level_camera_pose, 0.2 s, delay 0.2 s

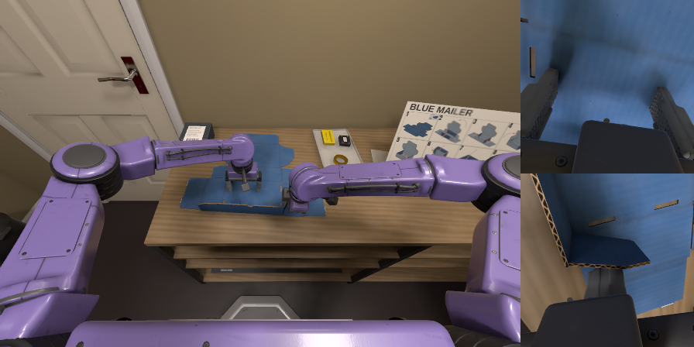R 108 578 324, -3 97 26, 6 -25 97, 0. L -58 608 410, 0 100 1, 100 0 -2, 94. Base. Head 0 52. Camera 622, 0 79 62, 100 0 0
R527645331497597526506475597000 L486652353500600501600500498094 B500500500 E500500

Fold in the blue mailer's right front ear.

R515644332483595527506474596000 L485654352498600501600502498094
